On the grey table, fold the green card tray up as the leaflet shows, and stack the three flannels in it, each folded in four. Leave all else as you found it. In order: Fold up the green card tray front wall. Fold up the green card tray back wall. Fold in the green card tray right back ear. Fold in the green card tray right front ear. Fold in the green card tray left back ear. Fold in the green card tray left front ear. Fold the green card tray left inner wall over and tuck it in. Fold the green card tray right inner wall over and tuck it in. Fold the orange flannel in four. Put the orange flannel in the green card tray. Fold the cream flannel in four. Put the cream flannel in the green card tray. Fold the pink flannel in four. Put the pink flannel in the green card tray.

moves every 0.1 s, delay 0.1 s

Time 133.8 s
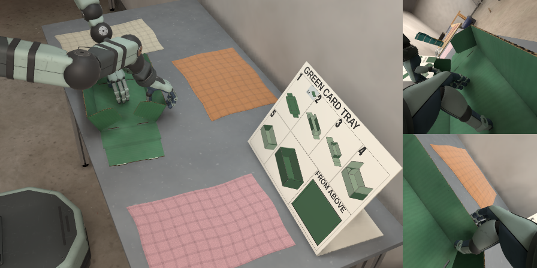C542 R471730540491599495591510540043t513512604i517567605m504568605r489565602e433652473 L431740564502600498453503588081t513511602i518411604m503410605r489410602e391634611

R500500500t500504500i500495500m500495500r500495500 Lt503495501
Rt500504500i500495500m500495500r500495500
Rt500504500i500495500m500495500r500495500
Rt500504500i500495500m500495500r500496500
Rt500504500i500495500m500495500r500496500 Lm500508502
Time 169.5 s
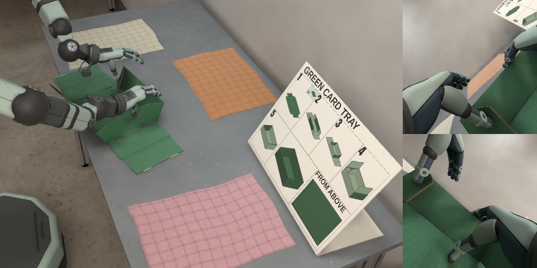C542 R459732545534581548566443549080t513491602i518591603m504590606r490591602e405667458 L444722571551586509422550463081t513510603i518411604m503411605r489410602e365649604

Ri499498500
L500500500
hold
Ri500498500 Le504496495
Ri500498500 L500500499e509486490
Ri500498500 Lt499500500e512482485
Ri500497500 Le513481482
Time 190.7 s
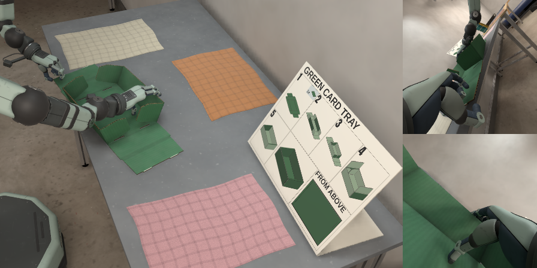C542 R459732545535580548566443548080t513490602i518591604m504590606r490591602e405667458 L378743583537591482419541541026t513487590i513434591m505463562r492466556e338652629

L504504498500500501500
L507503495
L510501494
Ri500496501 L510501494
Rt502495499i500496501 L510500495
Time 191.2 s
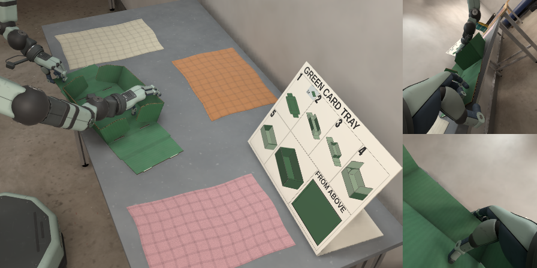C542 R459732545534581548566443549080t513491602i517591604m504590606r490591602e405667458 L381745582536591481418541541026t513487590i513434591m505463562r492466556e340653628

Ri500496501 L507499497
Ri500496501 L504498498
Rt501496498 L502497498
L502495499
L501493500501501500500
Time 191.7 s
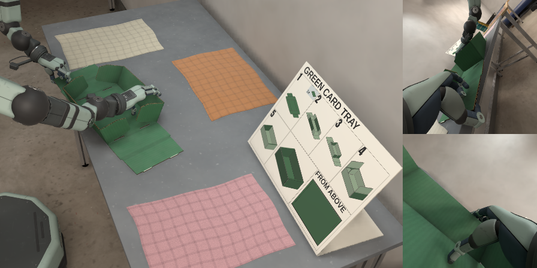C542 R459732545534581548566443549080t513490602i518590604m504590606r490591602e405667458 L384744581536591481418541541026t513487590i513434591m505463562r492466556e342652627

L501492500501502500500
L501490499500502500500
L501488499500502500500t502500500
Ri500497501 L501486499500502500500
L502483498500502500500t502499500
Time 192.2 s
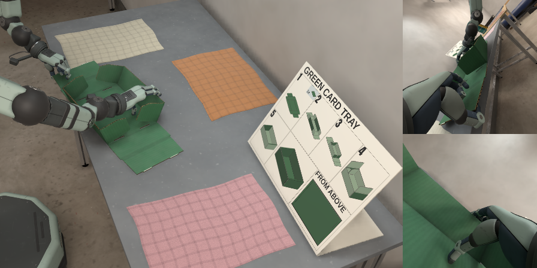C542 R459732545535580548566442548080t513490601i518590604m504590606r490591602e405667458 L385739581536591481420541544026t514487590i513434591m505463562r492466556e342646628

Ri500497501 L504480497500503500500
Ri500497501 L505478495500503501500t500499500
L507477493501504502500t499499500
L508477491502504502500t498499500
L511477489502504503500t498499500
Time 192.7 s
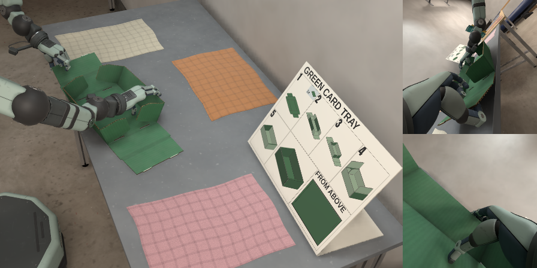C542 R459732545535580548566443548080t513491602i518591604m504590606r490591602e405667458 L387729579534592479421540548026t515487591i513434591m505463562r492466556e343636628

R496513497 L512477487503504504500t498499500
L513478486503504505500
L514480485503504505500t498499499
Ri500497500 L515482483503504504500
L516484482503504504500
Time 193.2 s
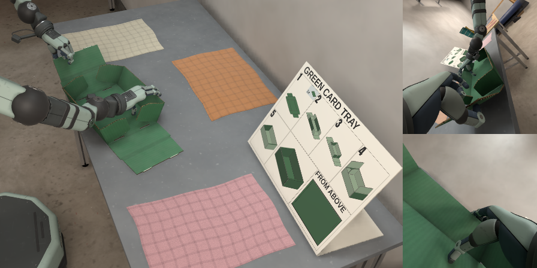C542 R459732545534581548566443548080t513491602i518591604m504590606r490591602e405667458 L393717572525595482423531556026t513487591i513434591m505463562r492466556e350617620

L516486482503504504500t501499500e512478480
L516488482503504504500e512481479
L515491483503503503500e512485480
L512494485503503503500e510489482
L509496489502502502500
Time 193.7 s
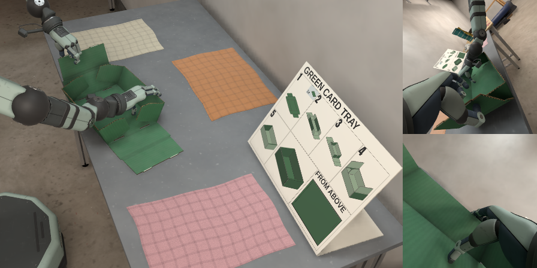C542 R459732545534581548566443548080t513491602i518591603m504590606r490591602e405667458 L401711563518597485425523562026t513487591i513434591m505463562r492466556e356608610

Ri499497501 L506498493501501501500
hold
hold
L500500499t499498499
hold
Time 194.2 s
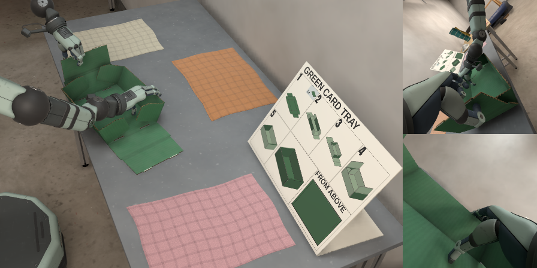C542 R459732545534581548566443549080t513491602i518591604m504590606r490591602e405667458 L403710561516598487426521563025t513487590i513434591m505463562r492466556e358607608

L500500500t497502500i500497500
L499501503499501500500t499507503i499494503
Ri499496501 L497502507499502499500t498512508i500491507
Ri499496501 L494504512498502498500t498517511i500489510
Ri499496501 L491506516497503497500t495516509i500489510
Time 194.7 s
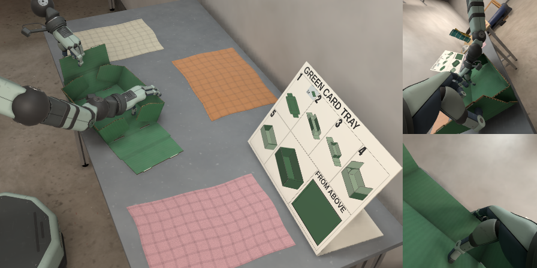C542 R459732545534581548566443549080t513491602i518591603m504590606r490591602e405667458 L402711563517597485427523565042t511498598i513424599m505463562r492466556e356609611

Ri499496501 L489510521496504495500t502512504i500491506
L488514525495505494500t503507500i500492502
L488518527494505494500t507503500
Ri500496501 L489521526494505495500t505500500i500497499
Ri500496501 L490524522494505495500t501499501
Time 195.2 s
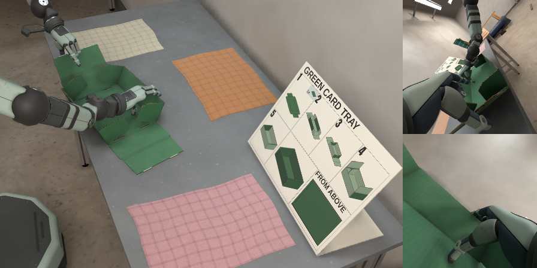C542 R459732545534581548566443549080t513491602i517591603m504590606r490591602e405667458 L396719576525593474436536568061t515511602i512412604m505463562r492466556e349622623

Ri500496501 L491524521494505495500t498499501
Ri500496501 L491518522494505495500
L491506523495504496500
L490492524497503497500
L489483524499502498500
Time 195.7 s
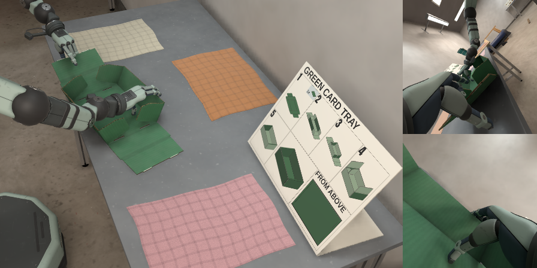C542 R459732545534581548566443549080t513490601i518591603m504590606r490591602e405667458 L391725587530588463444547568061t513510603i512411603m505463562r492466556e344634628

L488480525499502499500
Ri499496501 L487485525498502500500
Ri499496501 L486493525
Ri499496501 L486500524499501499500
Ri500496501 L488505519
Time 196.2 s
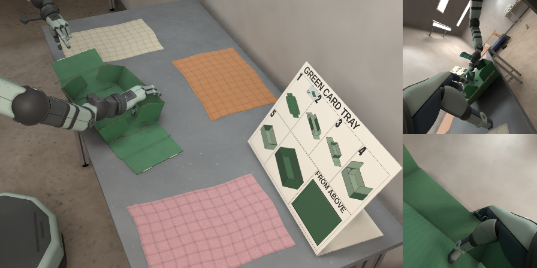C542 R459732545534580548566443548080t513491601i518591603m504590606r490591602e405667458 L384718600530587460447550569060t513510603i512411603m505463562r492466556e334630633

Ri500496501 L491506513500500500500
Ri500496501 L494505508
Ri500496501 L497503504
Ri500496501 L499501500
Ri500496501
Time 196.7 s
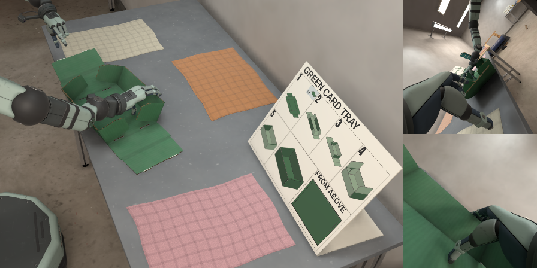C542 R459732545535580548566443548080t513490601i518591604m504590606r490591602e405667458 L380720606531586460448550569060t513510603i512411603m505463562r492466556e330634635

Ri499496501
Ri499496501
Ri499496501
Ri500496501 Li501500500m500500504r500500501
Ri500496501 Li503500501m499496520r500501513
Ri500496501 Li504500501m498477537r499490534
Ri500496501 Li504500501m498457537r498458544
Ri500497501 Lm499452521r498445531
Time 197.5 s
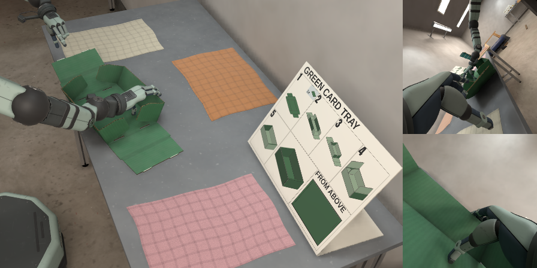C542 R459732545535580548566443548080t513490601i518591604m504590606r490591602e405667458 L380720606531586460447550569066t513510603i516411604m504452593r491464581e330634635

Lm500473506r499461513
Lm500485500r500481500
Lr500491498
hold
Rt502506502i500498501m500491500r500495500 Lr500496499
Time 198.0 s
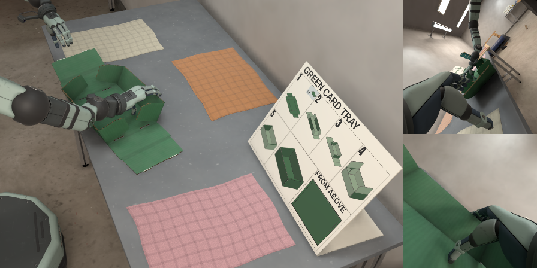C542 R459732545534581548566443548080t513490601i518591604m504590606r490591602e405667458 L380720606531586460447550569081t513510603i518411604m503411606r489412603e330634635

Ri500499500m500482501r500487502
Rm499482500r499482503
Rm499483499r498482502
Rm499483498r497482501
Rm500483497r498482500
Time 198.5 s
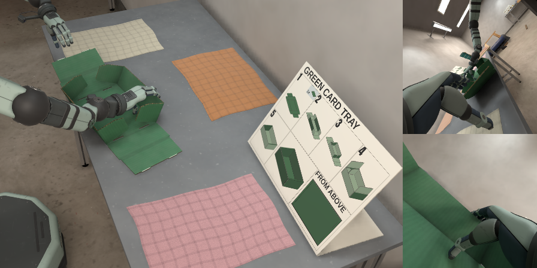C542 R459732545535580548565442549075t515495603i518590604m503574605r488580604e404668458 L380721606530586460447550569081t513510603i518411604m503411606r489410602e330634635

Rm500484497r500483499
Rm501487497r502483498
hold
L502501501
hold
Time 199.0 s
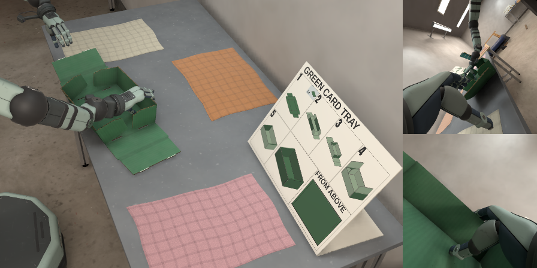C542 R458732544534581548566444549060t515498603i518587605m503554602r488558602e405667457 L380720606531586460448550569081t513510603i518411604m503411606r489410602e330634635

hold
hold
hold
hold
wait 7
R498512500
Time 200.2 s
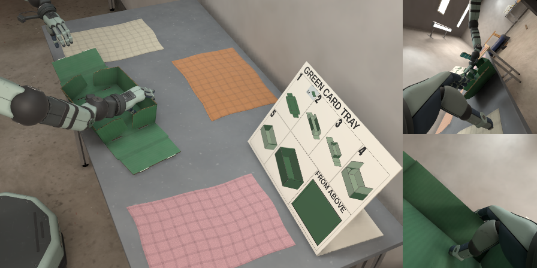C542 R458732544534581547566444549059t515498603i518587605m504553601r488557602e405667458 L380720606531586460447550569081t513510603i518411604m503411606r489410602e330634635

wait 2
R498512500i500501500r502506500
Rr504510499
Rr505511499
Rr503506499
Rr499498500
